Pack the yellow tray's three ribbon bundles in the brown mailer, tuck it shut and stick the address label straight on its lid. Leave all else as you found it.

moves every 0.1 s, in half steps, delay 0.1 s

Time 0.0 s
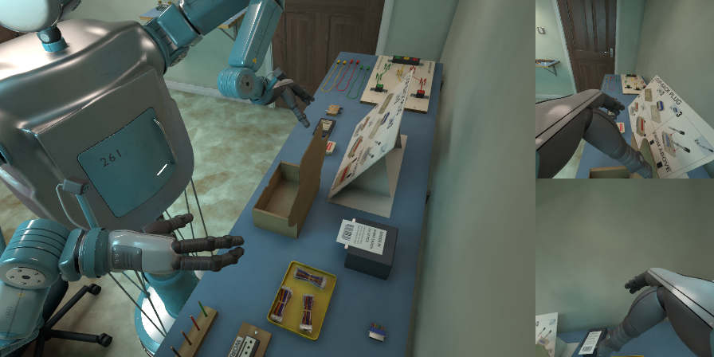C545 R473600320564546562576478438096t515488623i521606624m504606625e375639301 L519620429570571486484497401096t515512623i521394624m504394625e499544460

hold
Rm500498500
Ri498500500m500481499
Ri496500500m500456485
Ri495500500m501444462
Rm502457456
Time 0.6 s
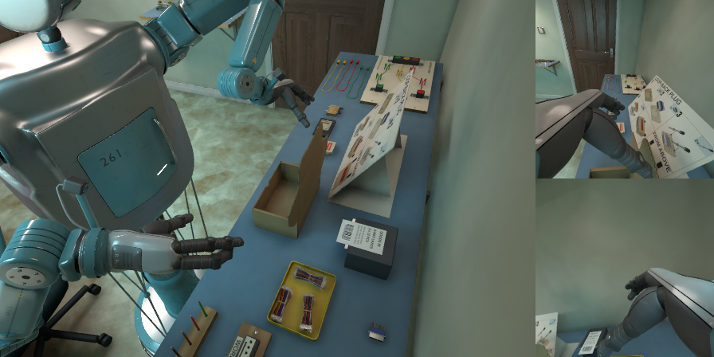C545 R473600320564546562576478438081t515488623i518606624m504563611e375639301 L519620429570571486484497401096t515512623i521394624m504394625e499544460

Ri498500500m502480467
hold
Rm501498493
Rm500500495
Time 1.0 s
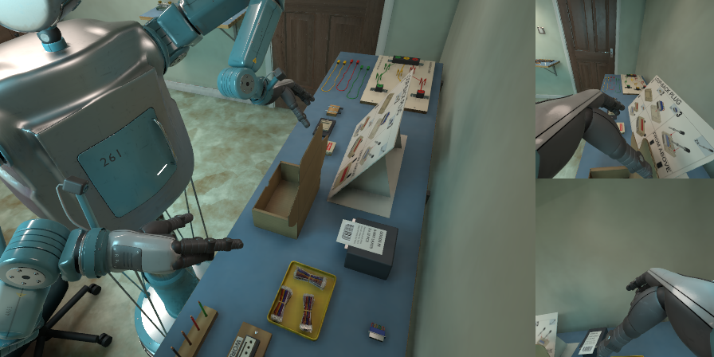C545 R473600320564546562576478438071t515488623i516605624m506543578e375639301 L519620429570571486484497401096t515512623i521394624m504394625e499544460

hold
L502498504498498498500
L505494509496494498500
L511490513494488495500e493492511
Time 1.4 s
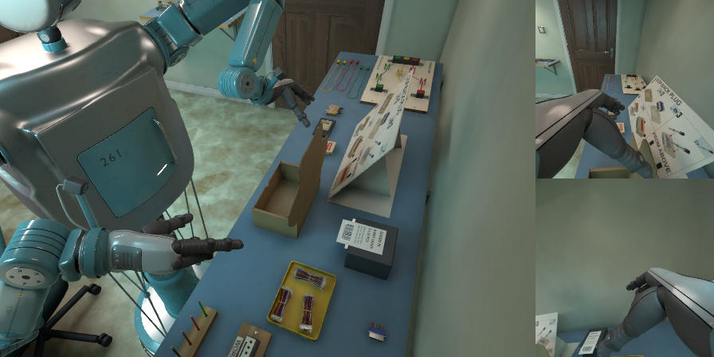C545 R473600320564546562576478438072t515488623i516605624m506544574e375639301 L520620430570570487485496401096t515512623i521394624m504394625e499544461

L514488519491482493500e491488513
L516484526487478491500e486484519
L517482532485474489500e485486527
L519478538483470486500e483488531
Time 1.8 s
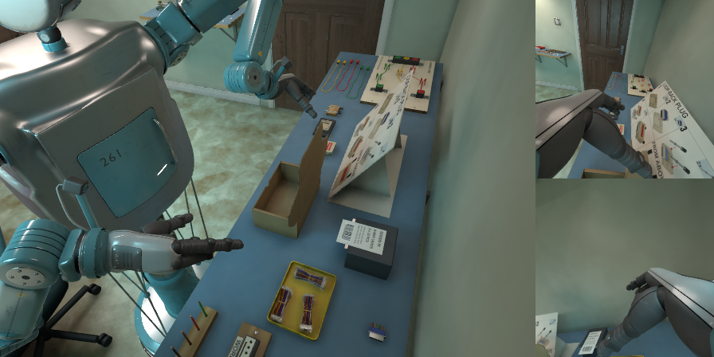C545 R472600320564546562576478438072t515488623i516605624m506544574e375639301 L523616435576564492500488401096t515512623i521394624m504394625e496541465

L522476542479466484500e481486536
L522474548476460482500e476486540
L519476552472456481500e474488544
L517476556470454481500e469490547
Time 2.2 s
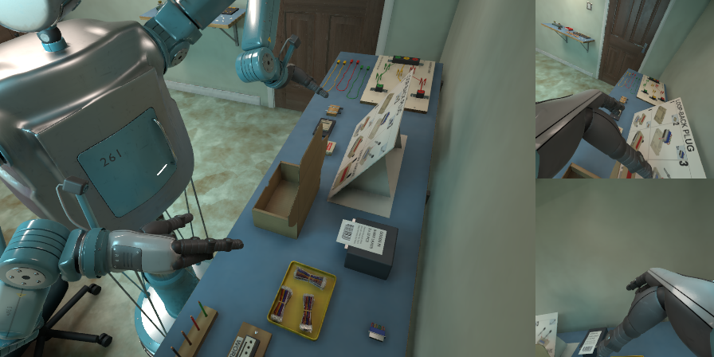C545 R472600320564546562576478438072t515488623i516605624m506544574e375639301 L528611445584554505524470408096t515512623i521394624m504394625e492538474

L515478560466450479500e467492549
L510480561464446477500e467498551
L506484561460442476500e465502553
L502492560458440478500e465508555
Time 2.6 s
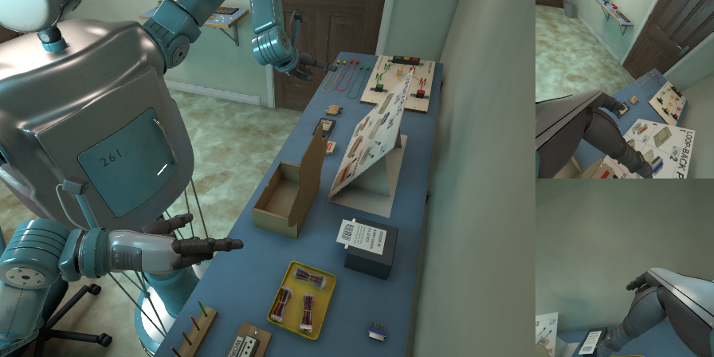C545 R472600320564546562576478438072t515488623i516605624m506544574e375639301 L530606459587543525548442434096t515512623i521394624m504394625e484538485

L499498556456438478500e465514557
L497504552452436479500e465522555
L494510544450434479500e465528555
L493516533450432481500e469536551
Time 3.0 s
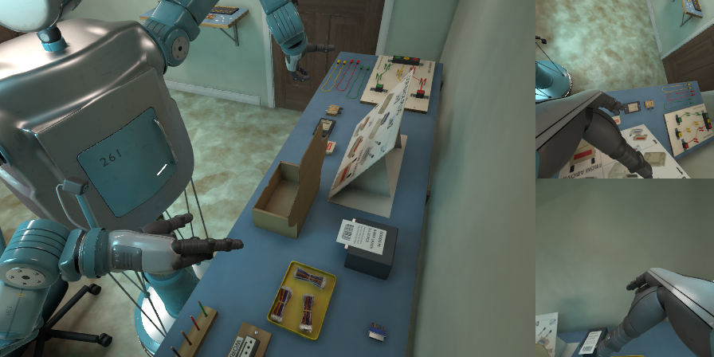C545 R472600320564546562576478438072t515488623i516605624m506544574e375639301 L529607471576543549556419484096t515512623i521394624m504394625e476542497

L492524523447432485500e474542546
L493528511445432487500e476548542
L494530497445432491500e483552537
L497532484444432495500e489558531
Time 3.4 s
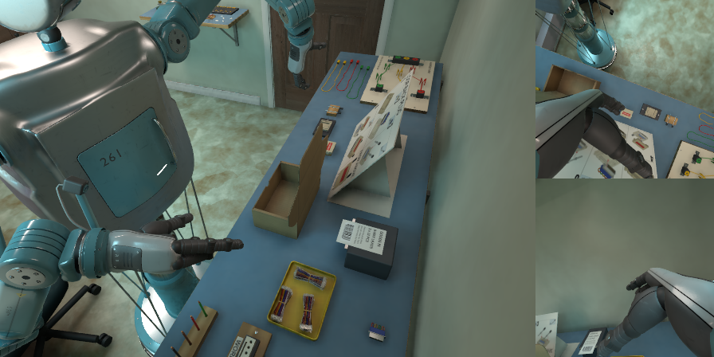C545 R472600320564546562576478438072t515488623i516605624m506544574e375639301 L527613474553559561541419542096t515512623i521394624m504394625e471552506

L501530470446434499500e496558524
L504526456445436503500e503560516
L507520442445438505500e507560511
L510512433447442509500e514552501
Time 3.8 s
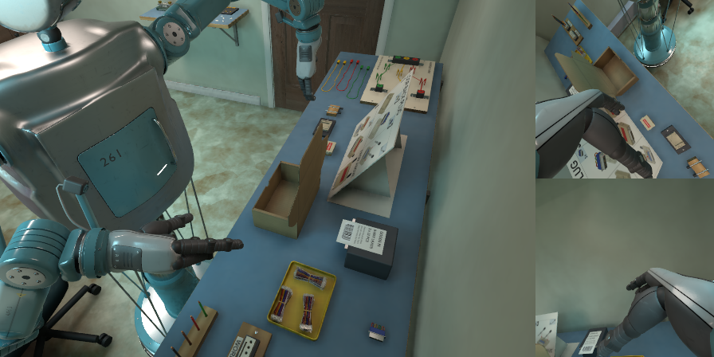C545 R472600320564546562576478438072t515488623i516605624m506544574e375639301 L526620465524582551511445583096t515512623i521394624m504394625e471564510

L515504425449446513500e518546496
L518494417450448517500e525544490
L518484411454452520500e532538485
L518474411456456522500e532530479
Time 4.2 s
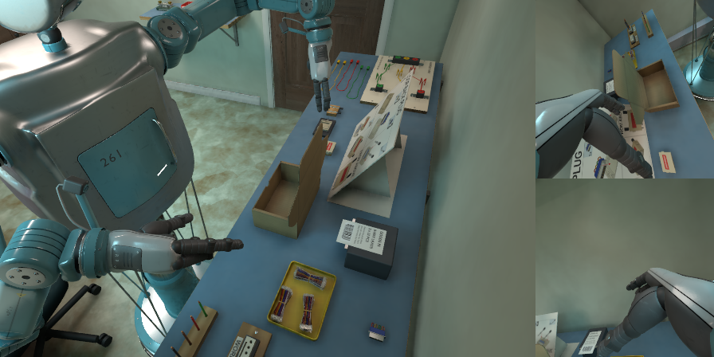C545 R473600320564546562576478438072t515488623i516605624m506544574e375639301 L529619447499597523481477595096t515512623i521394624m504394625e477574508

L520466411460458524500e532526477
L520456411462462525500e535520473
Re496496502 L520448413464466525500e533504471
L518444417468468525500e533496471
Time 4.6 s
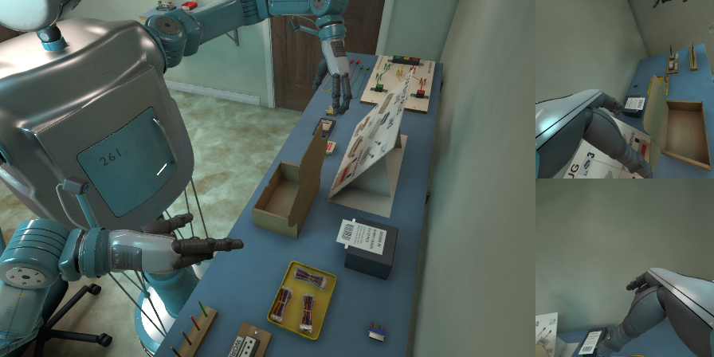C545 R473600320564546562576478438072t515488623i516605624m506544574e375639301 L532611428480598493457497590096t515512623i521394624m504394625e484578502

L520434417469468527500e535490469
Re500500498 L517430421474472526500e531484467
L514430433476476524500e527480472
Re500498498 L512428439478476522500e521476474
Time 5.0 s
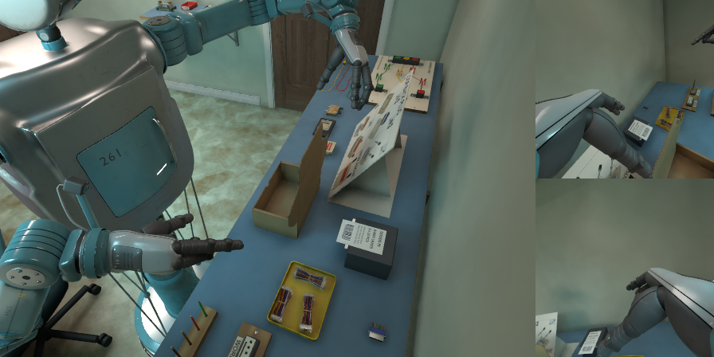C545 R473600320564546562576478438072t515488623i516605624m506544574e374639301 L536597410466589469439504579096t515512623i521394624m504394625e490575495

Re500500496 L511430445480478520500e519474474
L511432451482480518500e514472475
L510434457484482519500e512470477
L509436465486482517500e510468479
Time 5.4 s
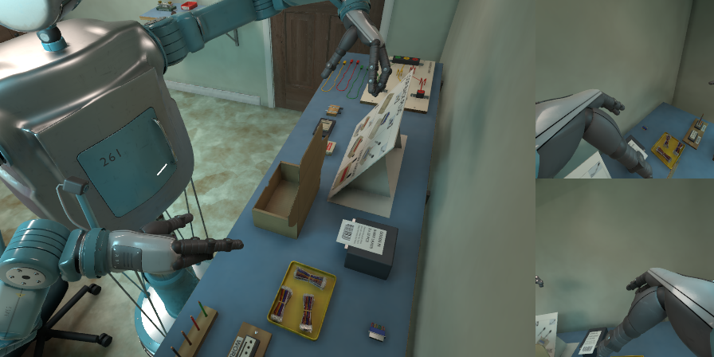C545 R473600320564546562576478438072t515488623i516605624m506544574e375639301 L538582399460578452427504569096t515512623i521394624m504394625e494569490

L507440469489484515500e508470481
L506446474489486513500e505472484
L506450478491488511500e503472486
L504456482491488509500e501476490
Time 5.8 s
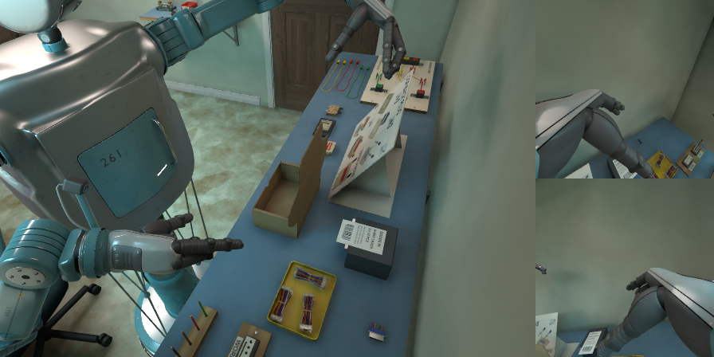C545 R473600320564546562576478438072t515488623i516605624m506544574e375639301 L539570393458570442420501560096t515512623i521394624m504394625e495562486

L503464486493490507500e501482492
L503470488493492505500e501486494
L503476492495494506500e498486496
L501484494498496504500
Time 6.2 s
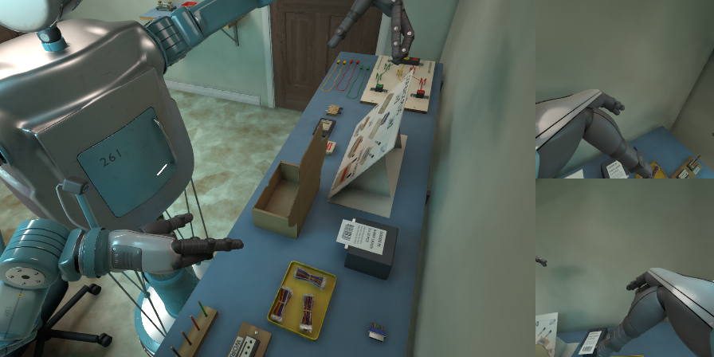C545 R473600320564546562576478438072t515488623i516605624m506544574e375639301 L540563390458565437417500555096t515512623i521394624m504394625e495559485

L500490496498498502500
hold
hold
hold
L503522484t500495501i500505501m500506500
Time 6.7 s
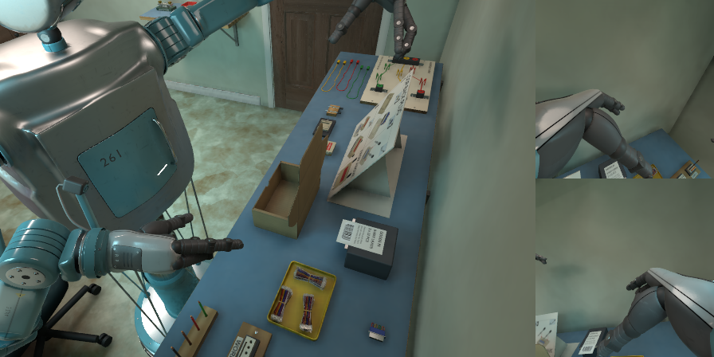C545 R473600320564546562576478438072t515488623i516605624m506544574e375639300 L540562390458564436416500554096t515512623i521394624m504394625e495558485

L509546467t500489501i500511501m500511500
L513574445t500489501i500512501m500512500
L515592429t500487500i500512500m500512500
L515600421t500488500i500511500m500512500e527514452
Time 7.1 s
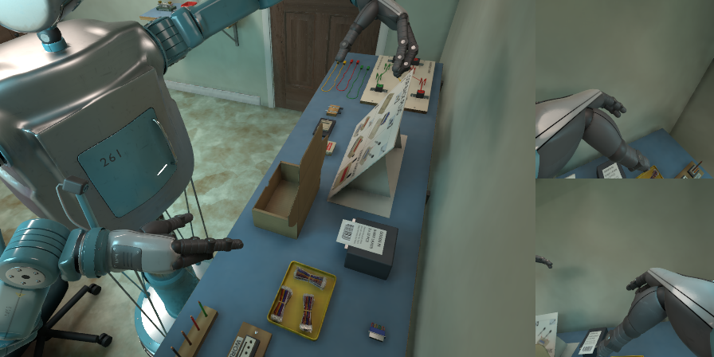C545 R472600320564546562576478438072t515488623i516605624m506544574e375639300 L542573382458564436416500554081t515501624i521406626m504405625e499562480

L515596425502498500500t500488500i500511500m500512500
L512578441t500487500i500511500m500512500
L508554461t500488500i500511500m500512500
L504528480t500490500i500512500m500512500
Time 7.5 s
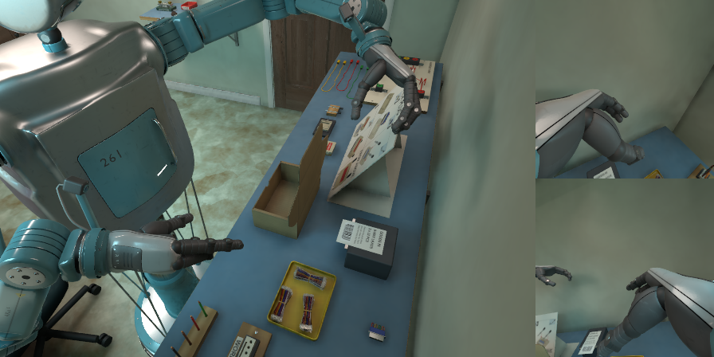C545 R473600320564546562576478438072t515488623i516605624m506544574e375639300 L545591368458565436416499554052t515487624i521420626m504419625e503565471

Lt500491500i500511500m500511500
Lt500492500i500506500m500505500
Lt500497500i500504500m500504500
Lt500497500
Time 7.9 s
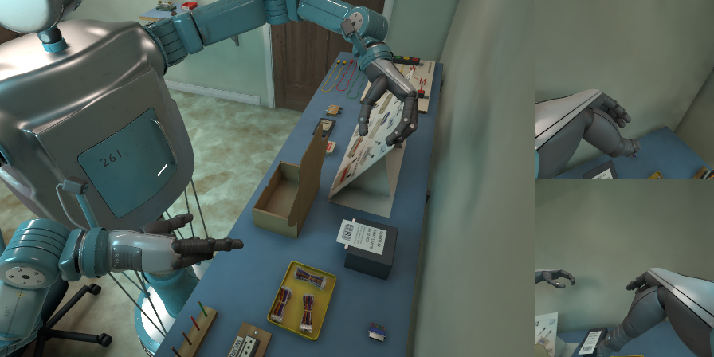C545 R472600320564546562576478438072t515488623i516605624m506544574e375639300 L545593366458565436416499554030t515476625i521431626m504431625e504565470

Lt500495499i500505499m500503499 B498502501
Lt500498500i500501500m500501500 B493510504
B486520509
L501498508498500500500 B478530514
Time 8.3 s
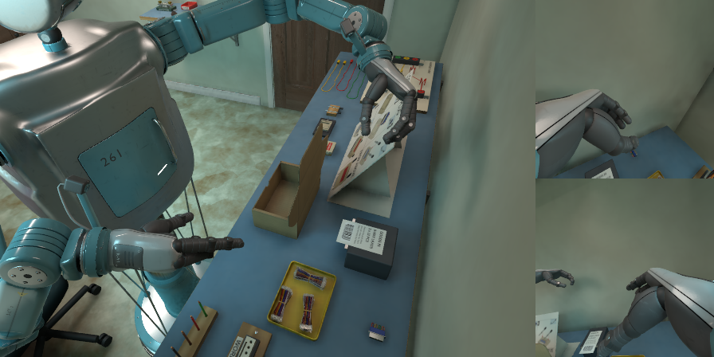C545 R473600323563545563576478439072t515488623i516605624m506544574e376639305 L545593370459565436415499553024t515473624i521434625m504433625e503565476

Li500499500 B472538518
L500500504 B467544520
B464548522
B463550523
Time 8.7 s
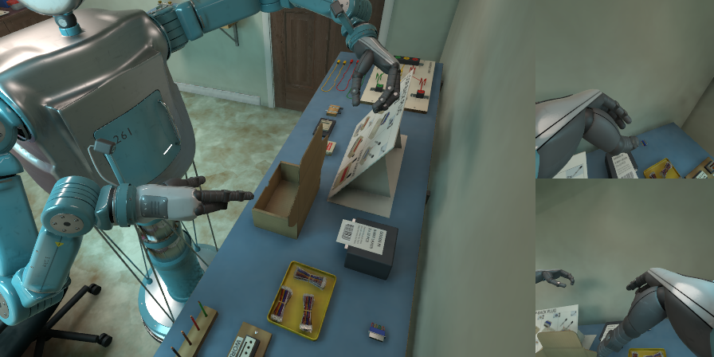C545 R476600350559546566580478443072t515488623i516605624m506544574e380639328 L546593401463564433412499548026t515474625i521433625m504433625e496565506

B463550523
B465547521
B469542519
B474535516
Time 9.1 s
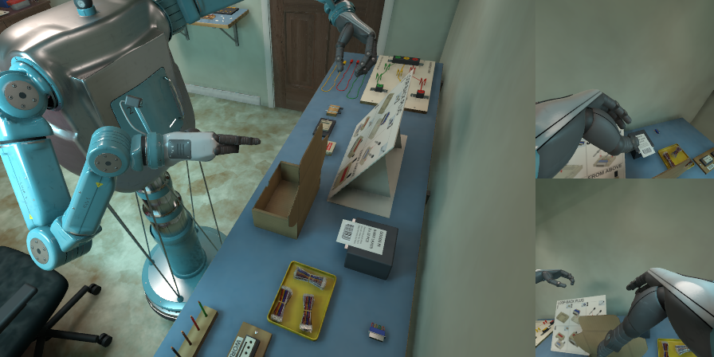C545 R477600384555546570583478449072t515488623i516605624m506544574e383639353 L543593439467564431409500542026t515474625i521433625m504433625e487565539

B481527513
B488518508
B495508503
hold
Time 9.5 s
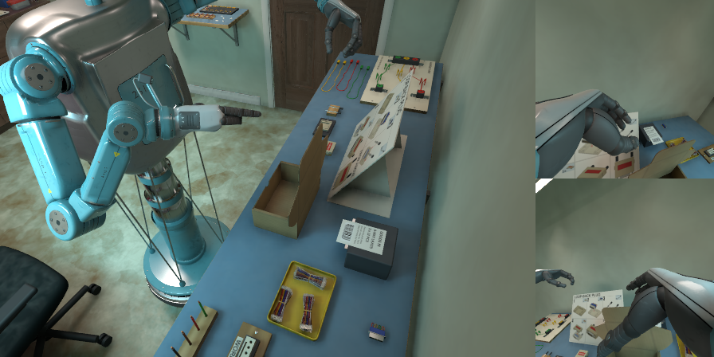C545 R476600400553546572585478452072t515488623i516605624m506544574e383639364 L541593457470564429408500539026t515474625i521433625m504433625e483565552

hold
R514512479490494497500t500505501i499496501 L500520496 B500501500
R532522463476488494500t500510501i499490501 L502542500
R548530442463478491500t500512501i500489501 L502570496
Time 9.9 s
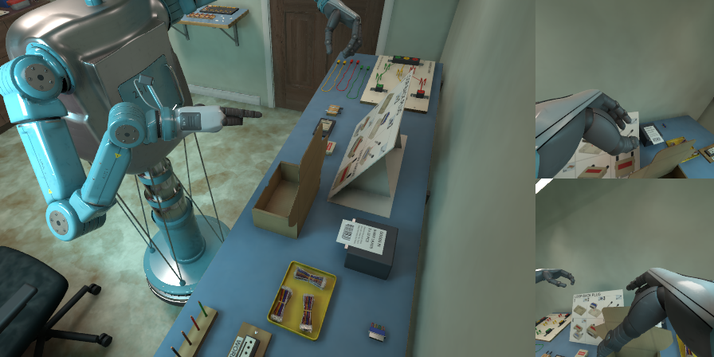C545 R478602397551549571586475455068t515490624i515603625m506544574e383637361 L541596456470564430408499539026t515474625i521433625m504433625e483567552

R555530427451472487500t500513500i500487500 L503588490
R556526421445468483500t500512500i500487500 L503596486500502500500
R553520429441466483500t500513500i500487500e539450465 L503590492e509540487
R550518438439466482500t500514500i500487500 L502572496
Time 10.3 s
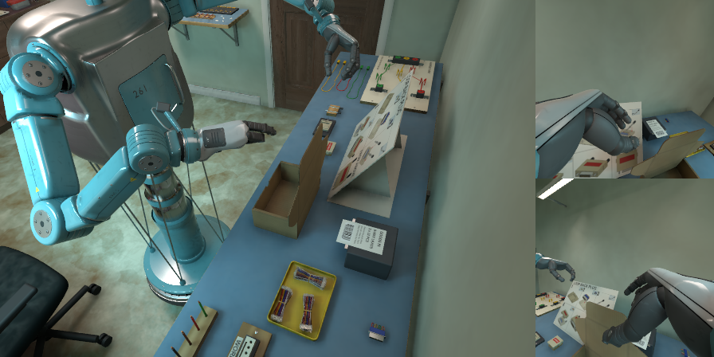C545 R489608382543567561588455486044t515506624i515586625m506544574e388626351 L542613454469564430408499540026t515474625i521433625m504433625e485576550

R548520442439466482500t500513500i500488500 L502550498
R543526444439466482500t500510500i500488500 L500524496
R541532446439468482500t500509500i500493500 L500508498
R536544453439468484500t500507500i500495500
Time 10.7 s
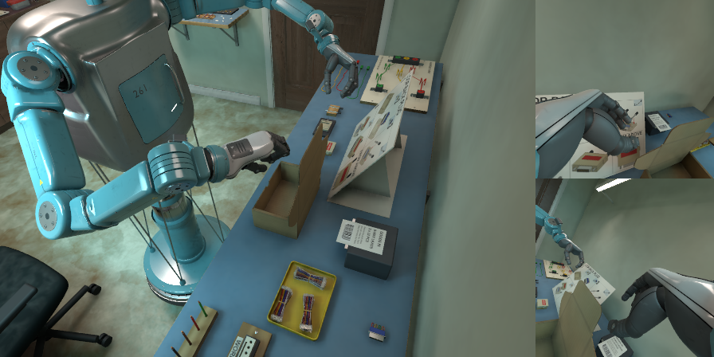C545 R499614369541583538580448529023t515520624i515572625m506543574e399617349 L542622454469564430408500540026t515474625i521433625m504433625e486579549

R534554457439466484500t500502500i500497500
R532564461439466484500t500503500
R530572461439466482500t501507498i501492498m500500499
R532576457441468483500t500501500i500499500m500500501
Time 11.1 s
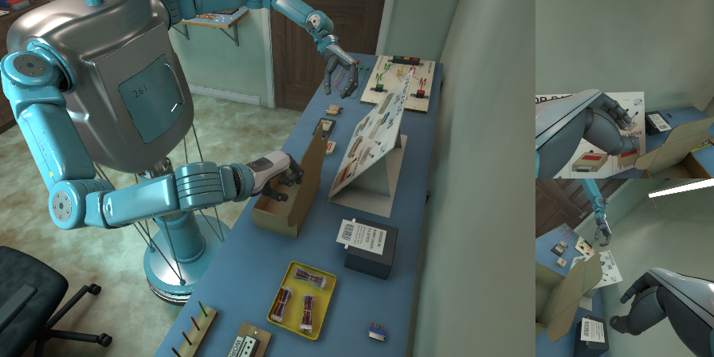C545 R507626360545589512562460567016t515525624i515568625m506543574e407613351 L542622454469564430408500540026t515474625i521433625m504433625e486579549

R534576453445470485500t500506499i500494499m500500499
R532562457457476490500t500512497i501488497m500500497
R525544464470484493500t499499501i499502501m500500501
R516522477484492495500m500500501
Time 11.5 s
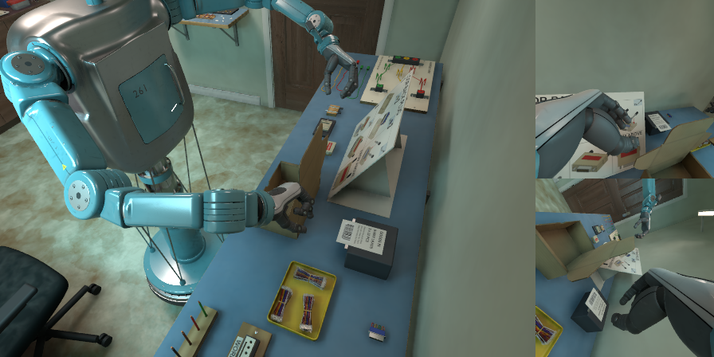C545 R514640350553584492544481588002t516534622i516558623m506543572e415609355 L542622454469564430408500540026t515474625i521433625m504433625e486579549

R505508490i499509502m500500502
hold
hold
hold
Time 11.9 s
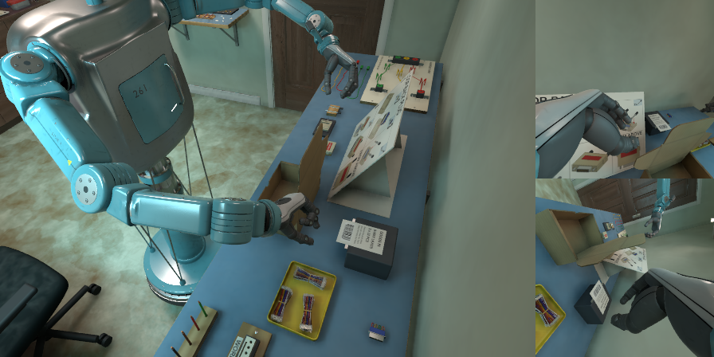C545 R515641348555583489541484590013t515527625i515567625m506543574e416609355 L542622454469564430408500540026t515474625i521433625m504433625e486579549

R500504500 L500504500e498512504
R500516500e504522504 L500518500e500542504
R502534500e505544507 L500534500e499572506
R502550500500500502500e505558507 L502550500e500590504
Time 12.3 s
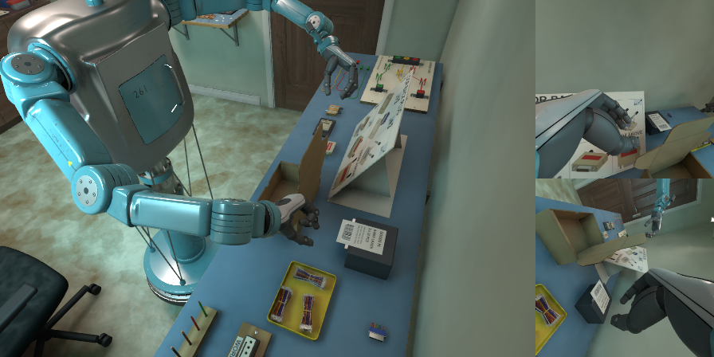C545 R515644348555583489542484590013t514527625i515567625m506543574e416613356 L542625454469564430408500540026t515474625i521433625m504433625e485587550

R502556500e504562504 L502554500e500592502
R500552500e502560502 L502550500e500584502
R500544500e500556498 L500542500e500572502
R500542500e500556496 L500542500e502568502
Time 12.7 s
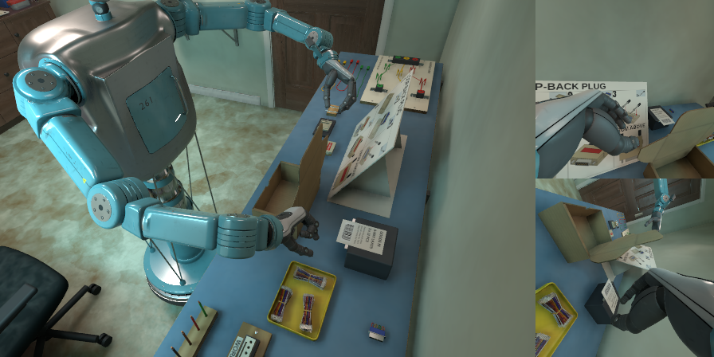C545 R515655348554583489542484589013t514527625i515567625m506543574e417626356 L542636454469564430408499540026t515474625i521433625m504433625e485605550

R500544500e500558496 L500544500e502570500
R500542500e500558496 L500542500e500572500
R500536500e500556496 L498538500e500572498
R500528500e501554494 L498530500e500570498
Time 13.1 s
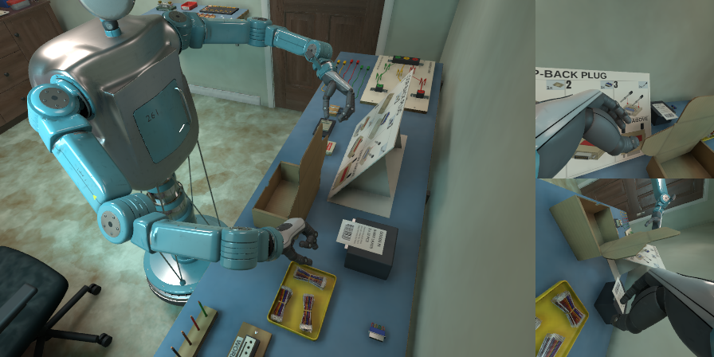C545 R515664348554583489542484590013t514527625i515567625m506543574e417638356 L542645454469564430408499540026t515474625i521433625m504433625e485620551

Re500536496 Le500554496
hold
L498496500
R498500500
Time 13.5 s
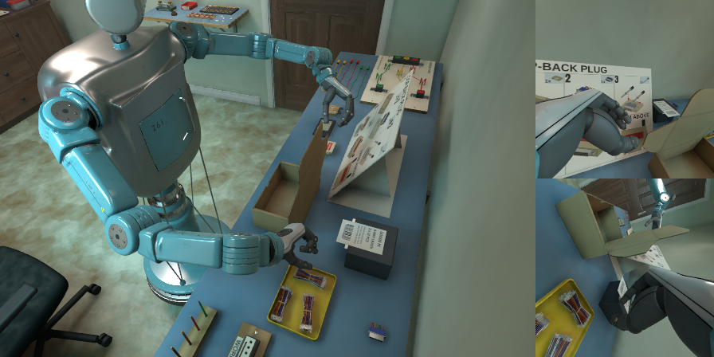C545 R515666348555583489542484589013t514527625i515567625m506543574e418642355 L542647454469564430408500540026t515474625i521433625m504433625e485626550

hold
hold
R500524502
R500548502500502498500
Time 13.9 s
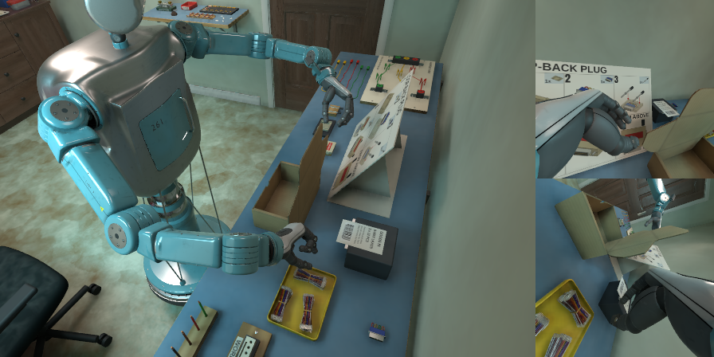C545 R515666348555583489542484590013t514527625i515567625m506543574e417643355 L542647454469564430408500540026t515474625i521433625m504433625e485626550

R500570502
R502578502
R500578502498500500500
R500568500
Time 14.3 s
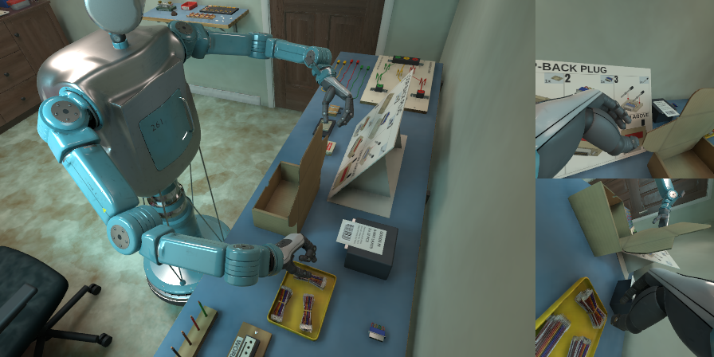C545 R515681348555583489542484589013t514527625i515567625m506543574e417647359 L542647454469564430408500540026t515474625i521433625m504433625e485626550

R500552500
R500536500
R500518500
R500506500
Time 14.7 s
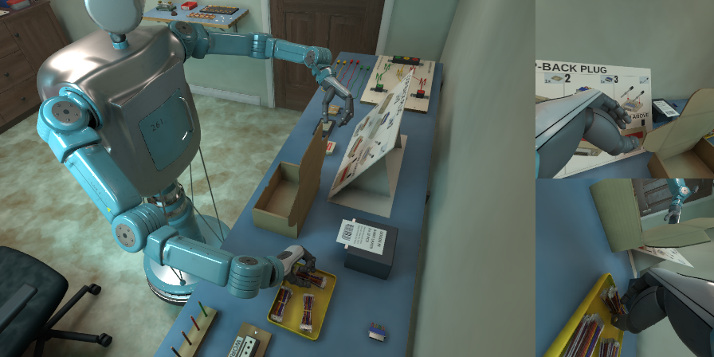C545 R515691348555583488542484589013t514527625i515567625m506543574e418648360 L542647454469564430408500540026t515474625i521433625m504433625e485626550

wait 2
Rt501507500i500495500
hold
Ri500495500
Rt500503499i500498499
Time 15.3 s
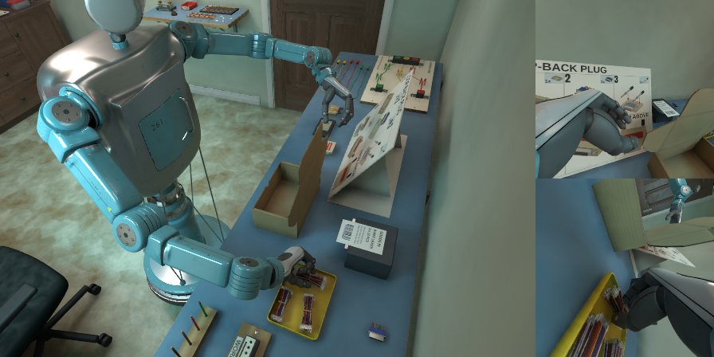C545 R515691348555583488542484589008t515531625i515564626m506543574e418648360 L542647454469564430408500540026t515474625i521433625m504433625e485626550

Rt501508498i501493498m500500499
Rt501513496i502488496m500500497
R500488500t501514495i502486496
R500468500t501514496m500500497
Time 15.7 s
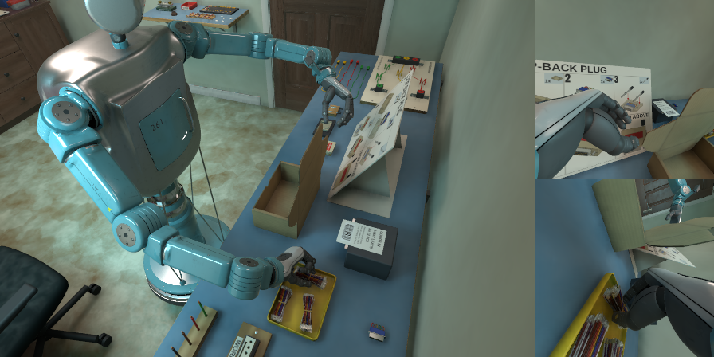C545 R515691348555583488542484589006t515532625i516563625m506544572e418648360 L542647454469564430408500540026t515474625i521433625m504433625e485626550

R494450501m500500497
R482438504m500500497
R453436508t501514496m500500497
R418440517
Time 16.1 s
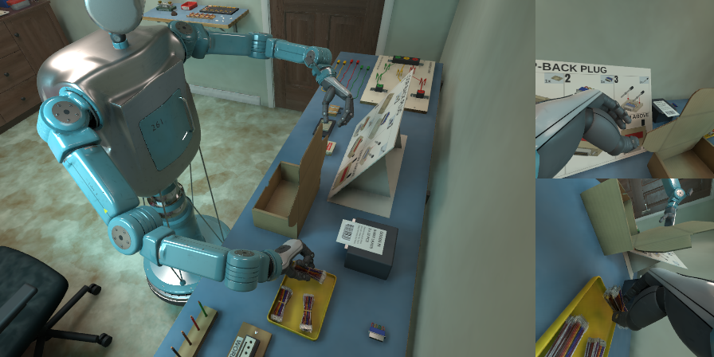C545 R513680349555582488542485589006t515532625i515563625m506544569e412650357 L542647454469564430408500540026t515474625i521433625m504433625e485626550

R393446530500500502500m500500497
R383450543500498504500
R396456565499498506500
R419464589499498506500m500500497
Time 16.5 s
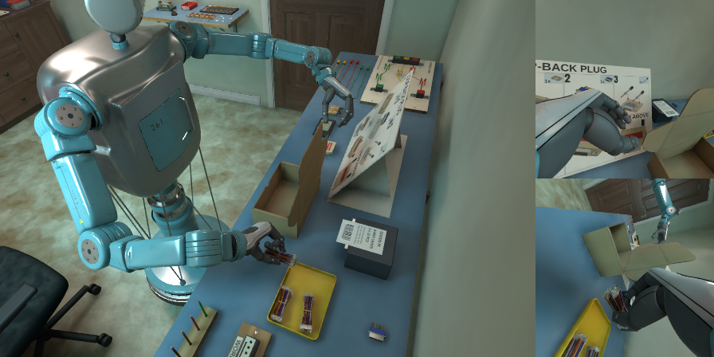C545 R491669356554583487543486589006t515532625i515563625m507544566e391655351 L542647454469564430408500540026t515474625i521433625m504433625e485626550

R462476611499498506500
R509492621497498508500
R547500625497496510500m500501499
R565506621497496510500e595510555
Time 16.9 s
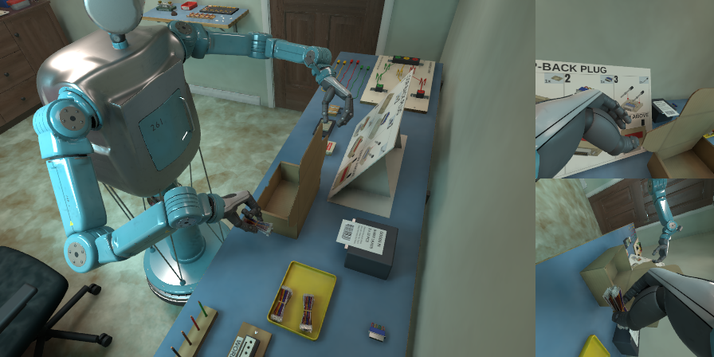C545 R485665378550586486542491590006t515532625i515563625m507544563e395658356 L542647454469564430408500540026t515474625i521433625m504433625e485626550

R571508617495498510500e600504566
R574508615495498510500e598496569
R570506615495498510500
R564504612497498508500e584470550
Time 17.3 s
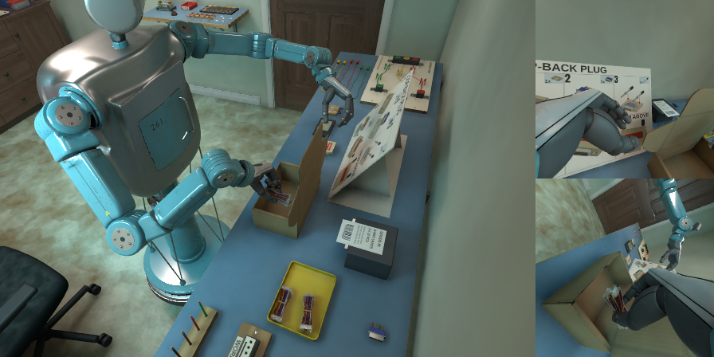C545 R500667403543589483541497591007t515532625i515563625m507545563e415657370 L542647454469564430408500540026t515474625i521433625m504433625e485626550

R547500599498498504500e566460524
R525496575498498502500e545468514
R510496545e523486512
R502496520502500500500
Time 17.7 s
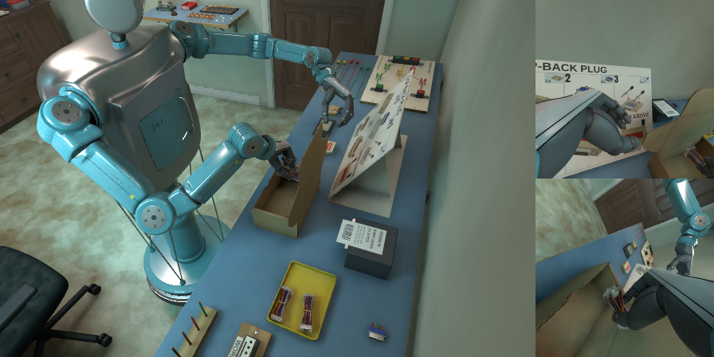C545 R508667422540590482540501592007t515532625i515563625m507545563e426651375 L542647454469564430408500540026t515474625i521433625m504433625e485626550

hold
R500500498
hold
hold
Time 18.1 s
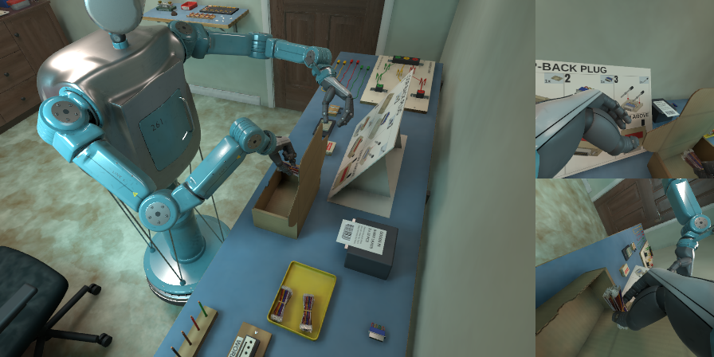C545 R508666423540590482540500591007t515532625i515563625m507545563e426651375 L542647454469564430408500540026t515474625i521433625m504433625e485626550

R500500500
R504514498
R513538495
R515562493
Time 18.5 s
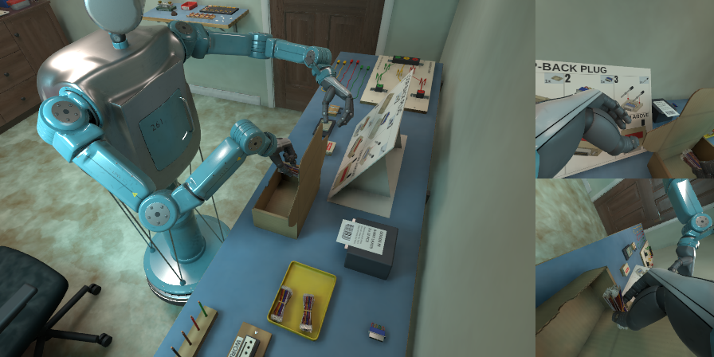C545 R509670422540590482540500591007t515532625i515563625m507545563e425652376 L542647454469564430408500540026t515474625i521433625m504433625e485626550

R511576495
R504578498
R502570498
R500556500
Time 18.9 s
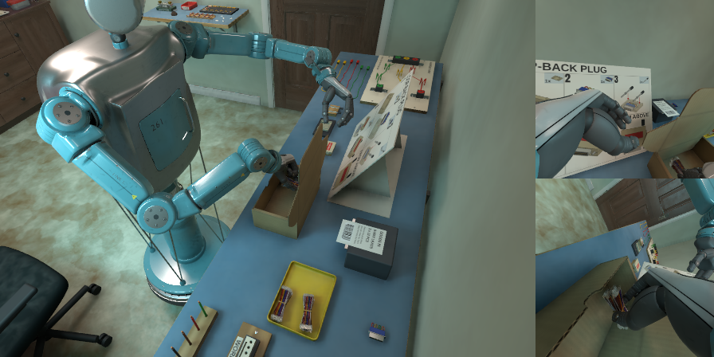C545 R511685422540590482540500591007t515532625i515563625m507545563e422657377 L542647454469564430408500540026t515474625i521433625m504433625e485626550

R500542500
R500526502
R500512500
hold
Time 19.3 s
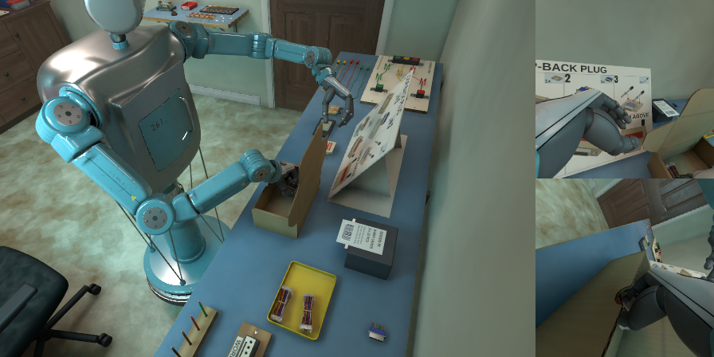C545 R511691422541590482540500592007t515532625i515563625m507545563e420658378 L542647454469564430408500540026t515474625i521433625m504433625e485626550

hold
Rt500507498i501493498
Rt499500500i500499500
Rt500499500i500501500
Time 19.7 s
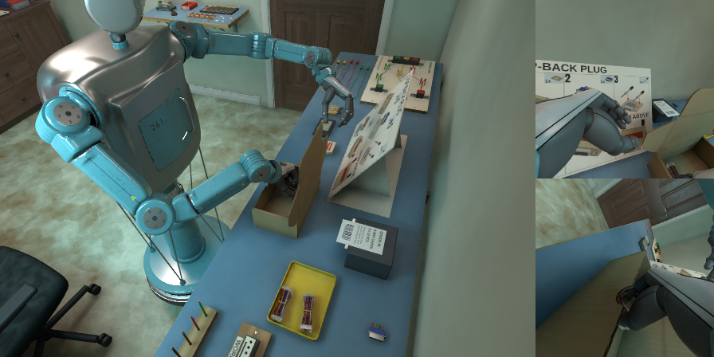C545 R511691422541590482540500592008t515531625i515563625m507545563e420658378 L542647454469564430408500540026t515474625i521433625m504433625e485626550

Rt500499500i500502500
Rt500498500i500503500
Rt500498500i500503500
Rt500497500i500503500
